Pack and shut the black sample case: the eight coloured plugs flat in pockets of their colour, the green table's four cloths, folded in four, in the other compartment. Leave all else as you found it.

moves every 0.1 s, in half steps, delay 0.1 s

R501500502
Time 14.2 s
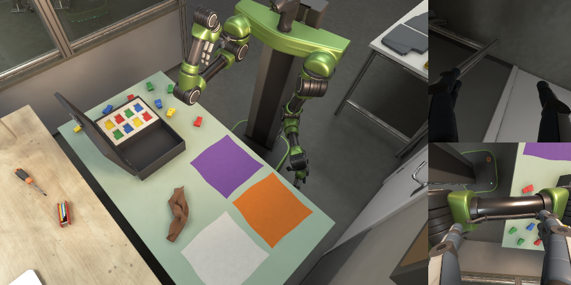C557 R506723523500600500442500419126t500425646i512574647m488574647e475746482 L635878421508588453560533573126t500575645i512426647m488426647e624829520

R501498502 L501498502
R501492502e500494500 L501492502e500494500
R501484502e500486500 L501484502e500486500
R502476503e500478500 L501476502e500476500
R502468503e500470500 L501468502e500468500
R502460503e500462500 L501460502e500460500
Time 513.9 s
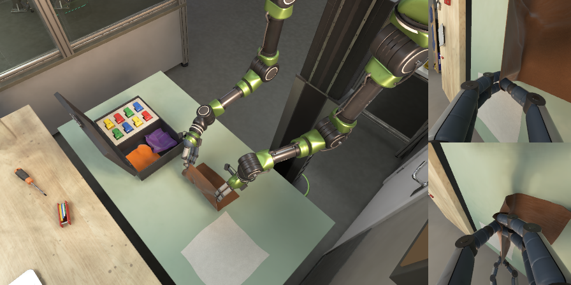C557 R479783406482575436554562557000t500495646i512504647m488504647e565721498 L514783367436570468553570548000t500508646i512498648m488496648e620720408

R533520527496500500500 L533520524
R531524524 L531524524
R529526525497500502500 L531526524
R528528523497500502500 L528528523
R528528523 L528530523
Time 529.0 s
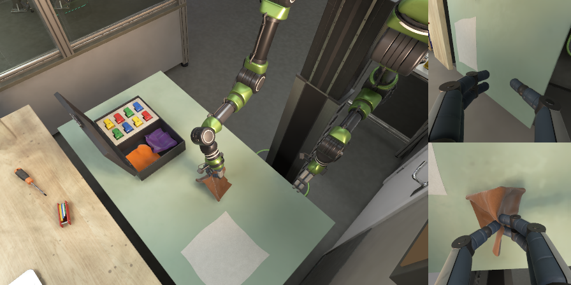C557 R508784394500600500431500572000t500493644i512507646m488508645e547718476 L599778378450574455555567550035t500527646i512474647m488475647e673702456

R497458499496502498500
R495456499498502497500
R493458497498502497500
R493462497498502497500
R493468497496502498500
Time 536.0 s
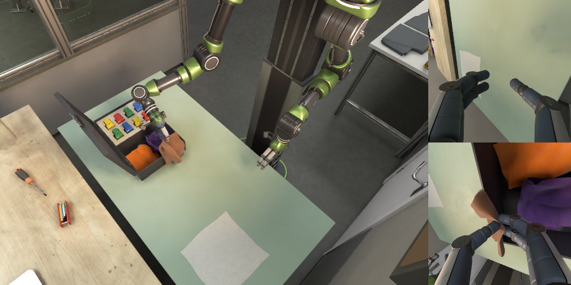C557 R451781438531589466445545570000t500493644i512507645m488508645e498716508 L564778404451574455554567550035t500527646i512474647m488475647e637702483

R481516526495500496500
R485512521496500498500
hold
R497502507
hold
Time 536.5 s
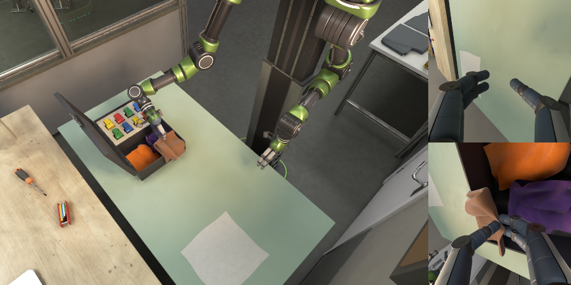C557 R447784442534587463447550569000t500493644i512507645m488508645e492714508 L564778404451574455554567550035t500527645i512474647m488475647e637702483

R501498502500500500500
hold
hold
hold
R498502504
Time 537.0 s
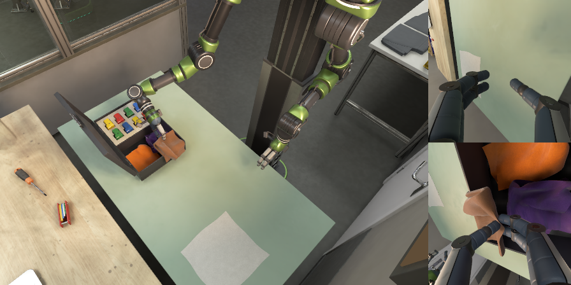C557 R446784443534587463447550569000t500493644i512507645m488508645e492714508 L564778404451574455554567550035t500527645i512474647m488475647e637702483

R495504508501500502500
R489508513503498505500
R487510517506498506500
R485512521507498508500
R483512522507498508500
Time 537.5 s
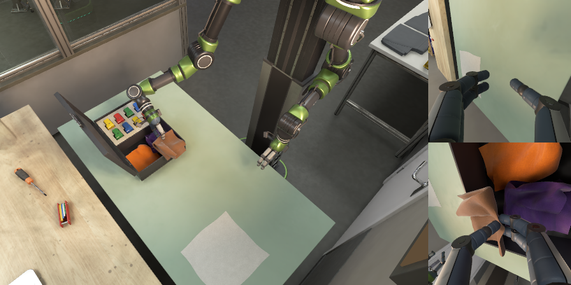C557 R445785444532588465446548569000t500493644i512507645m488508645e491714508 L564778404451574455554567550035t500527646i512474647m488475647e637702483

R483514522508498509500
R483514522508498509500
R483514522512498512500
R483512522513498513500
R484512519517498516500
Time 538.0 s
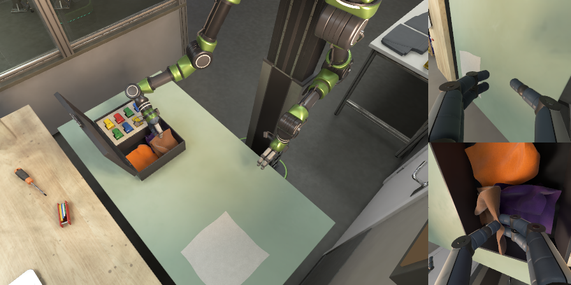C557 R441789449528591470442541571000t500493644i512507645m488508645e490713508 L564778404451574455554567550035t500527646i512474647m488475647e637702483

R485514521518498517500
R485516518519498519500
R485518518521498520500
R488518514522500522500
R489520513523500523500
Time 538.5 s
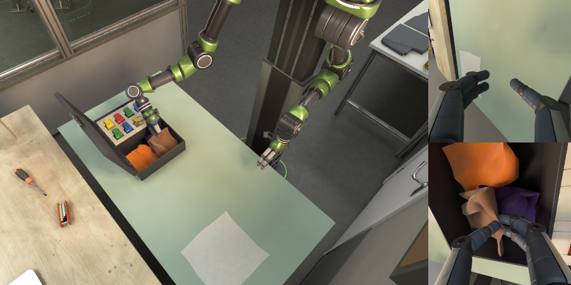C557 R437792453517597482437525574000t500493644i512507645m488508645e491714508 L564778404451574455554567550035t500527646i512474647m488475647e637702483

R493522511523500523500
R496524509522500522500
R499522505518500517500
R499518503514500515500
R501512502
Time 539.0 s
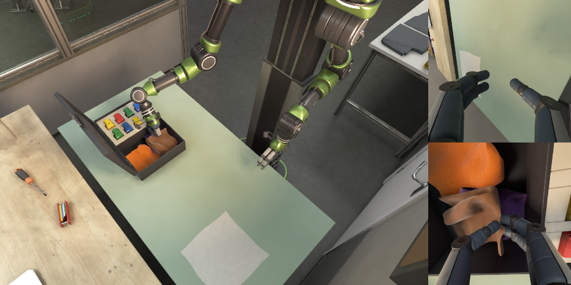C557 R435797455502600498435503576000t500493644i512507645m488508645e495715507 L564778404451574455554567550035t500527646i512474647m488475647e637702483

R501506502
hold
hold
hold
R501500502509500506500m500498500
R501502502517500516500t500499500i500501500m500500501
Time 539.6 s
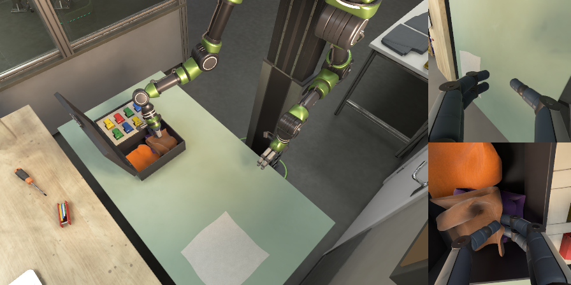C557 R435799456498600501435498576000t500493644i512507645m488508645e496715507 L564778404451574455554567550035t500527646i512474647m488475647e637702483

R501504502525500522500t500493501i500507501m500506501
R499502503526500524500t500489501i500511501m500510500
R499498503520500518500t500490501m500509500
R499496503513500513500
R500490504
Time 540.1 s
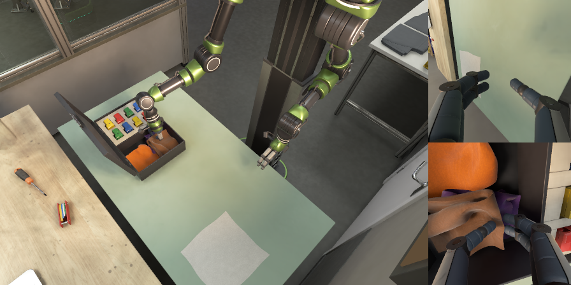C557 R434799456486598515436480575015t500483645i512516646m488516646e500716506 L564778404451574455554567550035t500527646i512474647m488475647e637702483

R500482504
R500474504
R499466503
R501462502499500498500
R502460499498500497500
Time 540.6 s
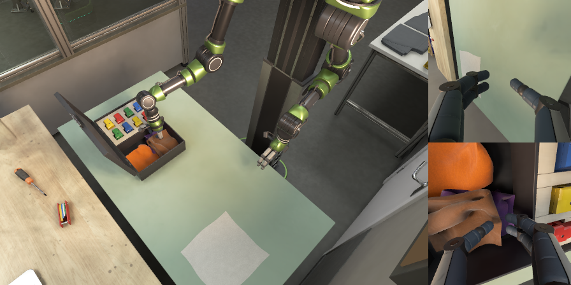C557 R434796457483597518437476574020t500481645i512518647m488518646e501717506 L564778404451574455554567550035t500527646i512474647m488475647e637702483

R502470499
hold
hold
R503498501
hold
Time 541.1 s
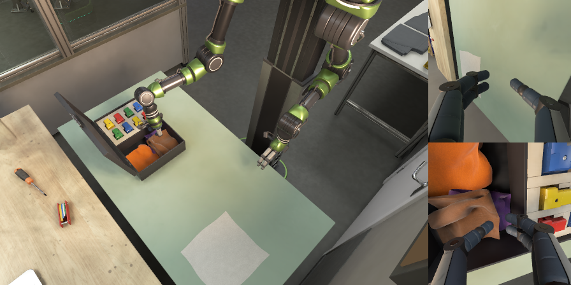C557 R434791457485597517437477574020t500481645i512518647m488518646e502717507 L564778404451574455554567550035t500527646i512474647m488475647e637702483

hold
R511500496496500498500
R519500489495500496500
R530502480490498492500
R538506474489498490500
R543510471488498488500
R543512471488498488500
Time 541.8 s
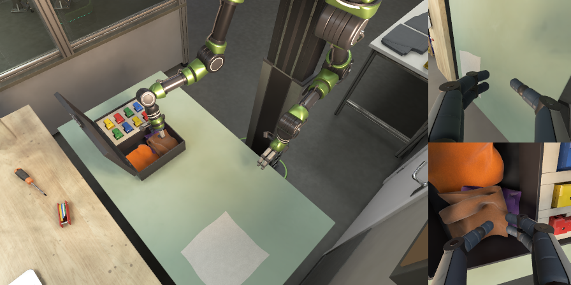C557 R438791453489599512435484575020t500481645i512518647m488518646e503717507 L564778404451574455554567550035t500527646i512474647m488475647e637702483

R540514473488498488500
R535514477489498490500
R528516481491498494500
R521516485492498495500
R516518488495498496500
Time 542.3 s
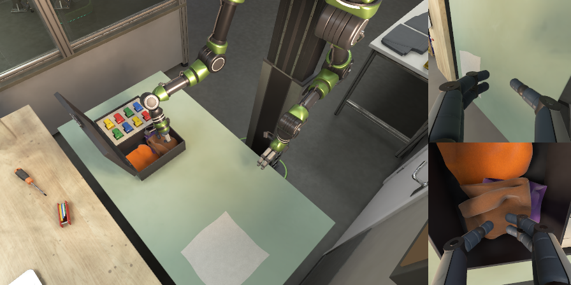C557 R446795448496600505434493574020t500481645i512518647m488518646e504717507 L564778404451574455554567550035t500527646i512474647m488475647e637702483

R510518489495498496500
R503518489
R497518488
R493512485
R488506484
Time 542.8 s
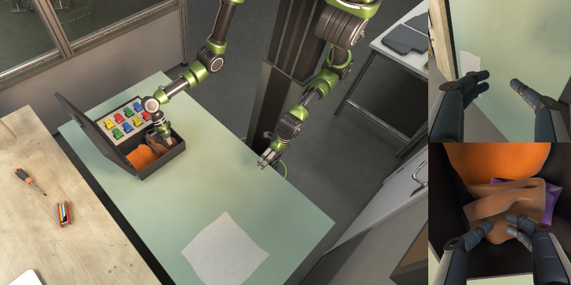C557 R446799445498600503433497574020t500481645i512518647m488518646e502717505 L564778404451574455554567550035t500527646i512474647m488475647e637702483

R484500482
R482498483
R482498483
R481498484
R481498484
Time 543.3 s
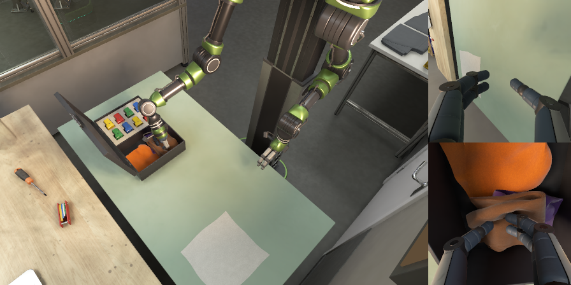C557 R443799441498600503433497574020t500481645i512518646m488518646e498715502 L564778404451574455554567550035t500527646i512474647m488475647e637702483

R481496484
R482496483
R482494483
R483494484
R482492483
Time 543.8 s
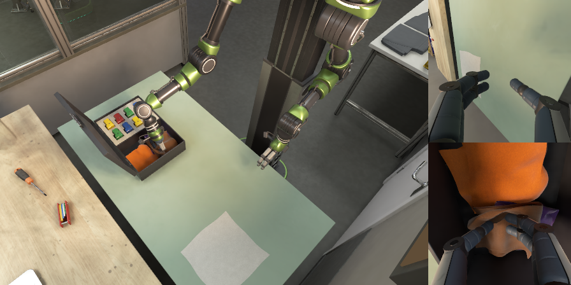C557 R439799438498600502433497574020t500481645i512518646m488518646e493712498 L564778404451574455554567550035t500527646i512474647m488475647e637702483

R483494484
R482494483
R481494484
R481492484
R483486484
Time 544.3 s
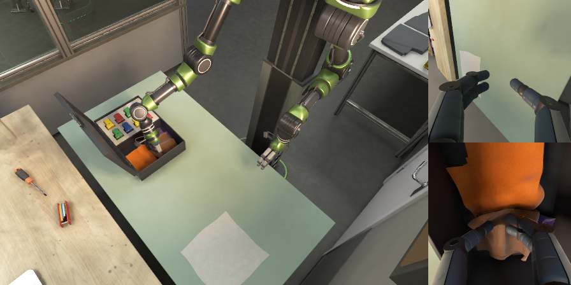C557 R435798434498600502433497574020t500481645i512518646m488518646e489709495 L564778404451574455554567550035t500527645i512474647m488475647e637702483

R486482485
R489474486
R493470488
R495470491
R497474495
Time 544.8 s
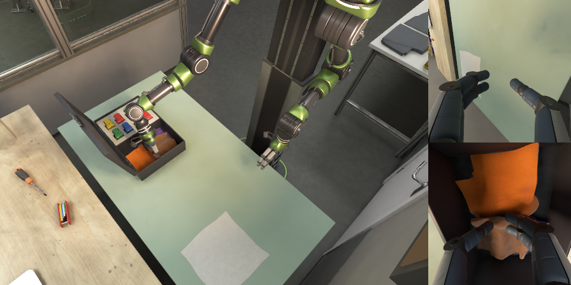C557 R432794431498600502433497574020t500481645i512518646m488518646e486707492 L564778404451574455554567550035t500527645i512474647m488475647e637702483

R499482498
hold
hold
hold
hold
R505482501498496501500 L492502495t500502500i500498500m500498500
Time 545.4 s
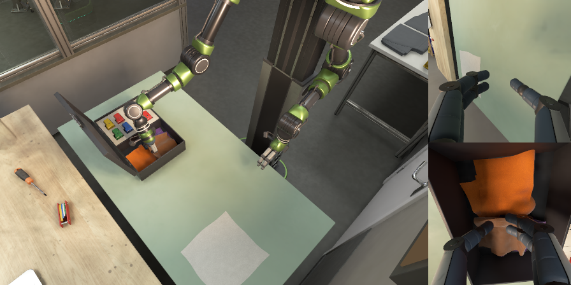C557 R432791430498600502433497574020t500481645i512518646m488518646e486707492 L564778404451574455554567550035t500527646i512474647m488475647e637702483

R510464501494490501500 L484504489502500499500
R521444499489482504500 L468508477502500496500t500502500i500498500m500498500
R530434496485472507500 L454510467504500495500
R540442490486464511500 L448512461504500495500
R547456485489458513500t500495500i500505500m500505500 L446512460504500495500
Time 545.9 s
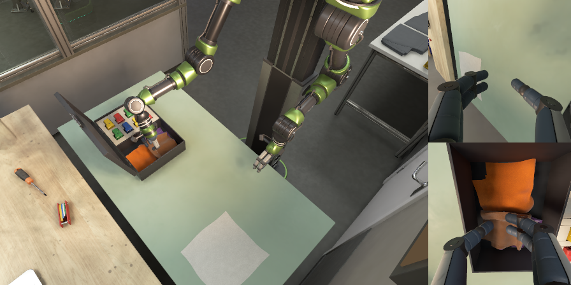C557 R435782430495600496425499566020t500481645i512518646m488518646e490710495 L558780401452576456556565551039t500529646i512472647m488472647e635706478

R556472480492454514500t500490500i500510500m500510500 L448512461504500495500
R562480474493452516500 L447512462504500495500
R569484470494452518500 L449512463504500495500
R572486468494452518500 L448512464505500497500
R572488468494454518500 L449512463505500497500
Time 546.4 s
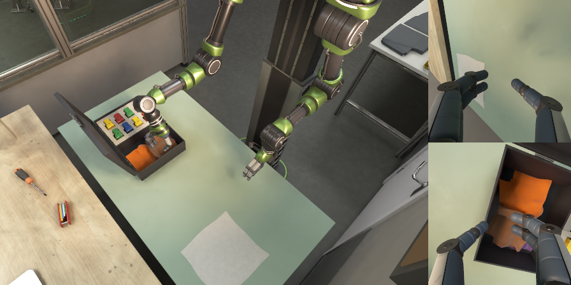C557 R446777425486598487408492539039t500471645i512527647m488527646e499714498 L547783393455579458558562553040t500529646i512472647m488472647e626714466

R567492469494454518500 L449512463504502495500
R561498470497454518500 L449512463504502495500
R557502470500454519500 L448512464504500495500
R553506472503454521500 L449510466504500495500
R552510473505454523500 L450510464504500495500
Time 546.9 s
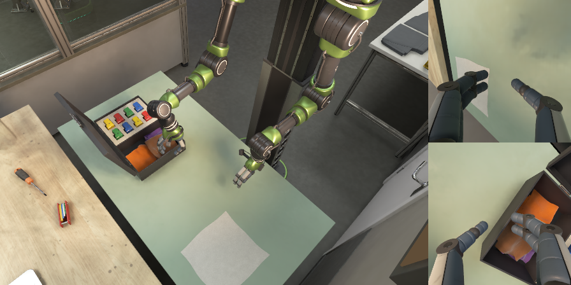C557 R459776418479596480402480508040t500471645i512528647m488528646e506716499 L537786385457581460560558555040t500529646i512472647m488472647e616719455

R552514473505456523500 L452510466504500495500
R552520473505456523500 L452510466505500497500
R550524474506456522500 L452510466505500497500
R548528475506456522500 L450510464504500495500
R546532475506456522500 L450512464504500495500
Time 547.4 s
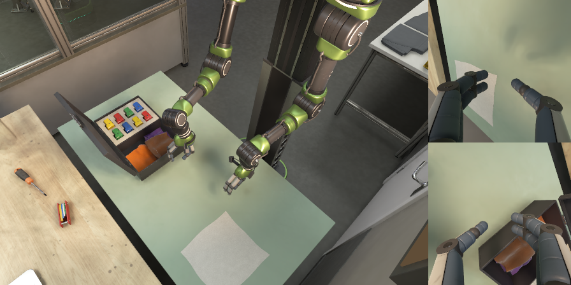C557 R469780412471592475409465477040t500471645i512528647m488528646e510717497 L527788378460584463562555557040t500529646i512472647m488472647e605721445

R546538475506456525500 L450512464504500495500
R546542475506454525500 L452512466
R544544476505456523500 L453510468502500496500
R537538480504462519500 L460508473502500496500
R528532485504470514500 L468506477
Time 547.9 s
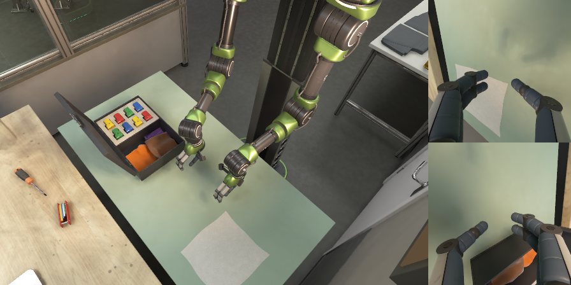C557 R477788406465588469428453449040t500471645i512528647m488528646e514716495 L517791371462586465563551558040t500529646i512472647m488472647e593721436

R518520491502482511500
L490500495502500499500
hold
hold
hold
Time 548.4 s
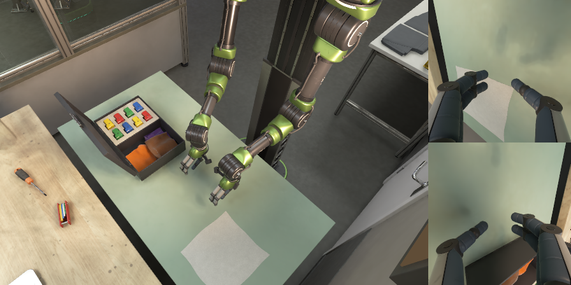C557 R480792404463586466436450442040t500471645i512528647m488528646e516716493 L513792368463587466564550559040t500529646i512472647m488472647e588720431

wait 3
R499498503
hold
L500500504
hold
hold
L501498502
hold
B500502500
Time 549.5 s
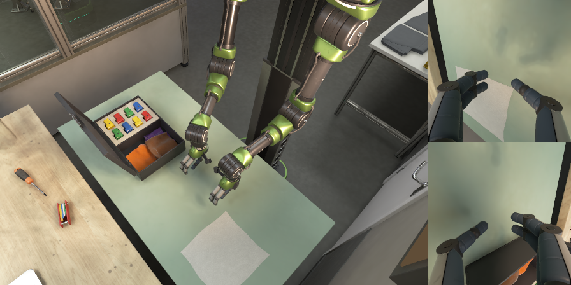C557 R480792404463586466436450442040t500471645i512528647m488528646e516716493 L513792368464587466564550559040t500529646i512472647m488472647e588720431

B502510500
B504521500
B505533499
B506543499
B508551499
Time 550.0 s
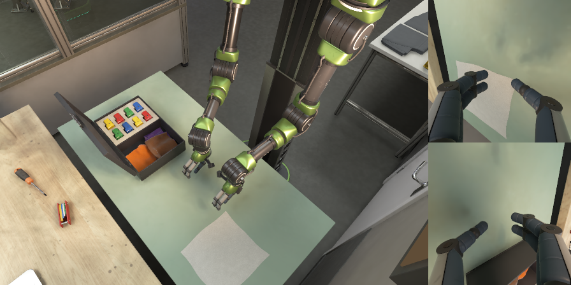C557 R486792395463587466436450442040t500471645i512528647m488528646e522716483 L519791359464587466564550558040t500529646i512472647m488472647e595720421

B509557500
B510561499
B510563499
B510562499
B509559499
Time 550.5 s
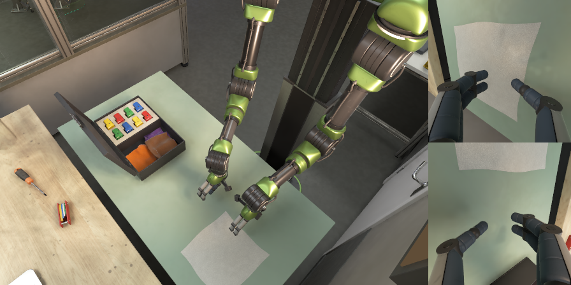C557 R502792370463587466436450442040t500471645i512528647m488528646e536716462 L535792334463587466564550558040t500529646i512472647m488472647e608720400

B509554499
B508548499
B506539500
B504529500
B503518500
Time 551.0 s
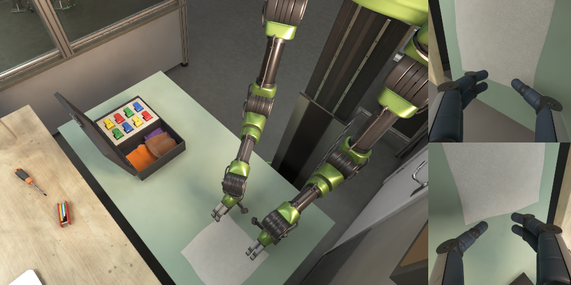C557 R517792348462587467436450442040t500471645i512528647m488528646e553716437 L550792311463587467564550558040t500529646i512472647m488472647e625720375

hold
hold
hold
hold
hold
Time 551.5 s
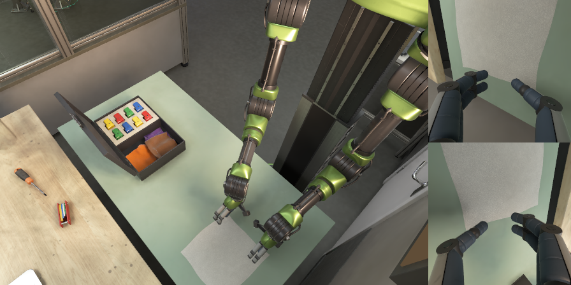C557 R517792348463587466435450442040t500471645i512528647m488528646e554716436 L550791311463587466564550558040t500529646i512472647m488472647e626720373

hold
hold
hold
hold
hold
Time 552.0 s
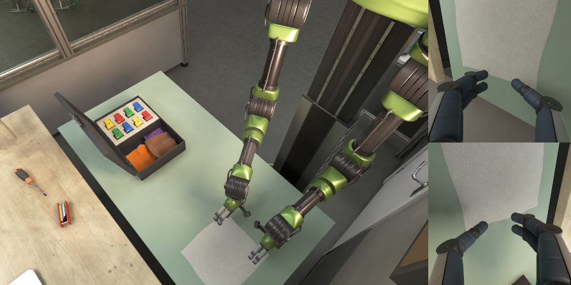C557 R518792347463587467436450442040t500471645i512528647m488528646e554716436 L551792310463587467564550558040t500529646i512472647m488472647e626720373

R502514503 L503514505
R504530502500498500500 L505530504
R505544501 L507544503
R503546501 L504546502
R503540501 L504540502
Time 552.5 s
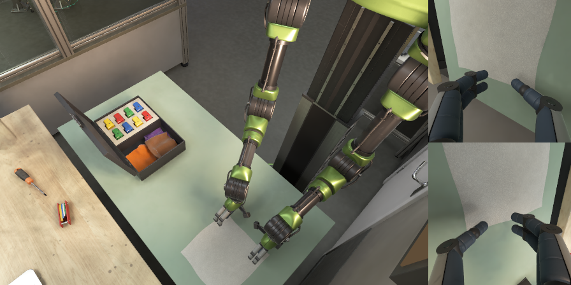C557 R518796347463587466436450442040t500471645i512528647m488528646e554716435 L551796311463587466564550558040t500529646i512472647m488472647e626720373

R501532502 L501530502
R501522502 L501520502
R501514502 L501512502
R501508502 L501508502
R501504502 L501506502
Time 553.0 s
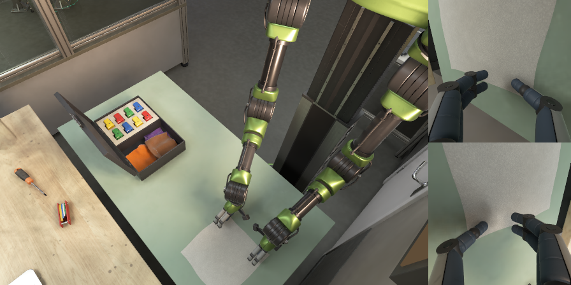C557 R518802347463587466436450442040t500471645i512528647m488528646e553715432 L551802311463587466564550558040t500529646i512472647m488472647e624719372

hold
hold
R499500503
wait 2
R502500508 L502500508t500501500
R507500515 L505500516
R511500526t500499501 L508500525
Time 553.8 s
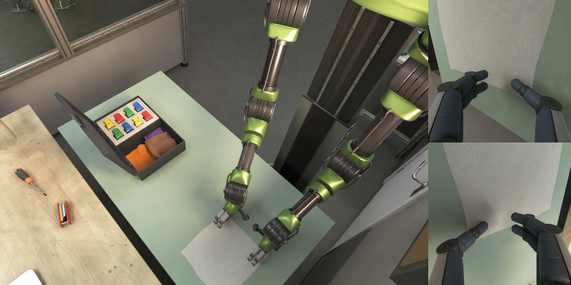C557 R518803347463587466436450442040t500471645i512528647m488528646e553715432 L551803311463587466564550558039t500528645i512472647m488472647e624719372

R513498534 L513498534t500502501
R515498540 L517500539
R515500540 L518500541t500503501
R516500542 L515500540
R517500539 L515500540
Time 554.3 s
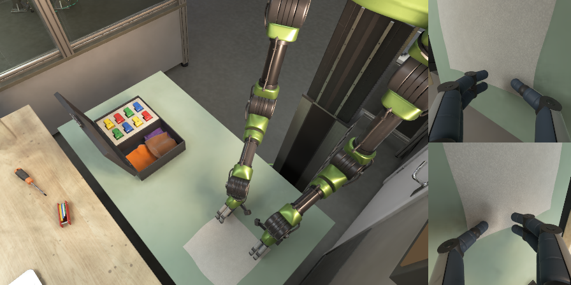C557 R520803353463587466436450442039t500472646i512528647m488528646e555717439 L554803317463587466564550558039t500528646i512472647m488472647e628720376

R517500539t500498500 L515500540
R517500539 L517500539
R515500540 L518500541t500503500
R516500542 L518500541
R516500542t500498500 L516500542
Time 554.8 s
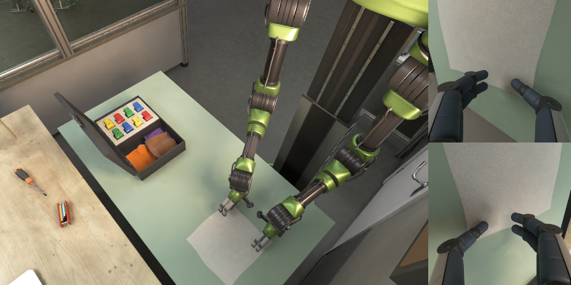C557 R524803361463587466436450442039t500471646i512528647m488528646e558719448 L557803325463587466564550558039t500528646i512472647m488472647e634721380

R518500541 L515500540
R517500539 L515500540
R517500539 L517500539
R515500540 L515500540t500503501
R515500540 L517500539
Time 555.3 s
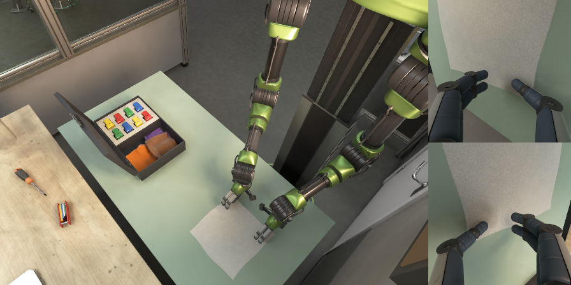C557 R527803369463587466436450442040t500471645i512528647m488528646e561721456 L560803332463587466564550558040t500529645i512472647m488472647e640721384

R513500534t500498501 L513500534
R511500526 L512502528
R508500516
L503502510t500502500
hold
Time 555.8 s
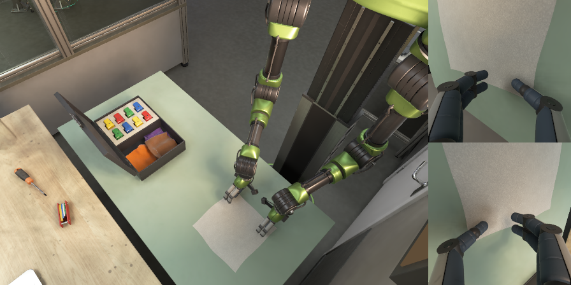C557 R529803375463587466436450442040t500471646i512528647m488528646e563721462 L562803339463587466564550558040t500529646i512472647m488472647e644721386

Rt500497500
hold
Lt500503501
R499496498 L500496500
R496488498 L496488498
R489484490502500496500 L489484490503498498500
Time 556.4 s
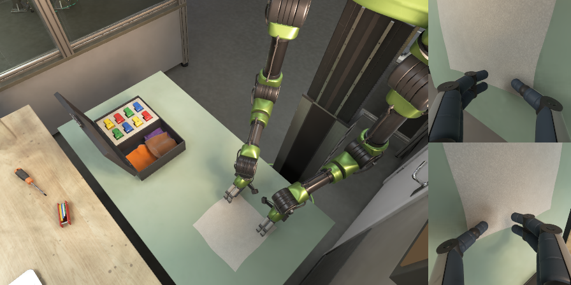C557 R529803375463587466436450442040t500471645i512528647m488528646e563721463 L562803339463587466564550558040t500529645i512472647m488472647e645721386

R478482483510498489500t500500501 L478484483510498489500t500501500
R470486474517498482500t500502500 L469488476517496482500t500499500
R463492469522496478500 L463490473522496478500t500498500
R459496467523496477500 L462494472523496477500
R459496467522498475500 L462496472523498477500
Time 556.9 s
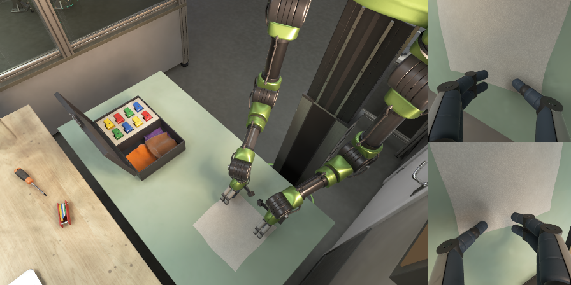C557 R525800372470591472433459438041t500470646i512528647m488528646e559720454 L558800336471592473567540563041t500530646i512472647m488472647e636721381

R461498467523498477500 L464500471522498475500
R464502468523500477500 L465504470522500475500
R467508469523500477500 L467508469523500477500
R470514469523500477500 L470514469523500477500
R473516474522500478500 L475516473520500479500
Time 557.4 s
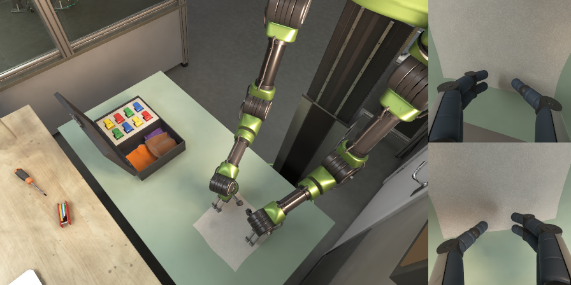C557 R518801365487598487429482432040t500471646i512528647m488528646e548714433 L551801330487598488571518568040t500529646i512472647m488472647e616717369

R481516481517500482500 L481516481517500482500
R489514490512500486500 L489514490512500488500
R497512499 L496512498
R500508504 L501510502
R503508505 L501508502
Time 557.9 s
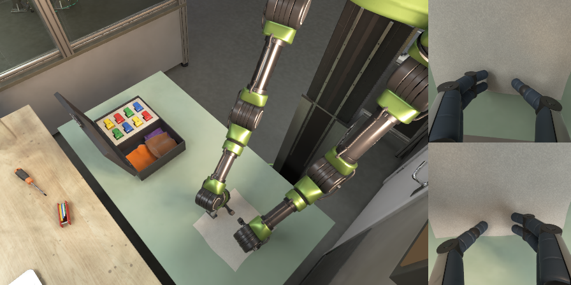C557 R513805361500600499428499431040t500471646i512528647m488528646e535700412 L547805326499600499572501569040t500529646i512472647m488472647e599709357

L501506502
R502502503 L501504502
hold
L501504502500500500500t500500499
hold
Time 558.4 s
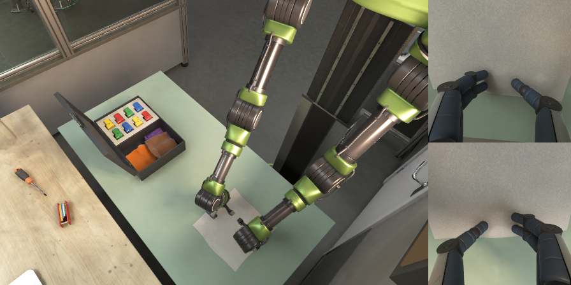C557 R514806361500600499428499431040t500471645i512528646m488528646e534697410 L547806326499600499572501569040t500529646i512472647m488472647e598708356

hold
L501502502
Rt500502500i500498500m500498500 Lt500498500i500502500m500501500
Rt500504499i500497500 Lt500497500i500503500m500503500
Rt500508498i500494499m500494499 Lt500493499i500506499m500506499
Rt500511497i500492498m500492498 Lt500490497i500509498m500509498
